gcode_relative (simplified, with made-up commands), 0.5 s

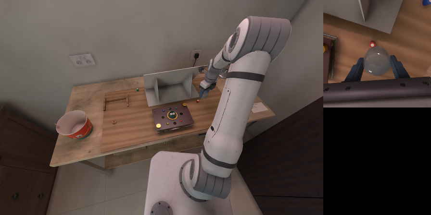R 583 -93 935, 1 0 -100, 66 -75 1, 56. Base. Head 5 54. Camera -4 156 1543, 59 5 -81, 8 -100 0

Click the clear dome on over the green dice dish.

G91 G1 X-70.2 Y96.3 Z21.5 A0.1 B-0.1 C-2.7 S46.6
